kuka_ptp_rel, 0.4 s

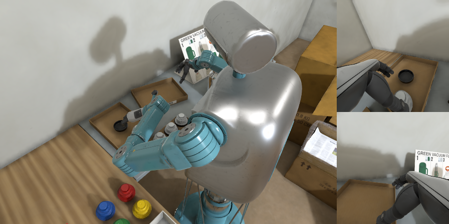R joints 1 41 0 130 18 -80 82, 452 -338 1015, 37 34 -86, 67 -74 0, 89, tips 15 -5 124, 21 99 125, 4 99 125. L joints 52 15 -79 103 4 -103 132, 479 33 955, 35 -28 -89, -65 -76 -2, 87, tips 15 4 124, 21 -97 126, 4 -98 125. Torso joints 399. Base. Camera -115 601 1796, 41 -59 -70, -83 -56 -1

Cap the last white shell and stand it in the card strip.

R: GRIP(89.0)
L: PTP_REL {A1 -3.09, A2 -0.58, A3 -0.76, A4 1.65, A5 -3.39, A6 -2.49, A7 4.28}
L: GRIP(87.3)
